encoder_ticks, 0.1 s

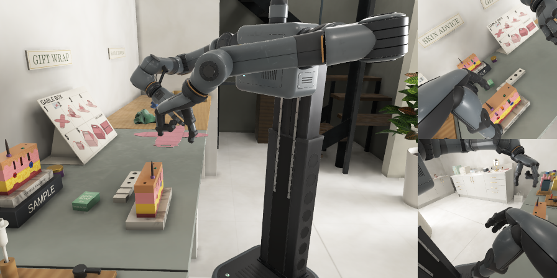R joints 14 72 -20 123 127 -77 -16, 341 -160 222, -67 25 -70, 36 93 0, 83, tips 16 -3 124, 28 96 125, 6 97 125, -17 96 121. L joints 66 76 -70 118 96 -39 3, 548 114 241, -8 -15 -99, -61 79 -7, 50, tips 17 -2 122, 28 -92 124, 6 -44 75, -13 -40 67. Torso joints 770. Base. Camera 924 773 471, -57 -77 -30, -80 59 1
2208,2872,1823,3450,3487,1174,1869,83,16,-3,124,28,96,125,6,97,125,-17,96,121,2802,2915,1250,3388,3142,1600,2077,50,17,-2,122,28,-92,124,6,-44,75,-13,-40,67,770,0,0,2048

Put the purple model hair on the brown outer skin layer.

2208,2872,1823,3449,3487,1173,1869,83,16,-3,124,28,97,125,6,97,125,-17,96,121,2797,2922,1251,3396,3146,1600,2074,55,17,2,124,28,-95,125,6,-44,75,-13,-40,66,770,0,0,2048
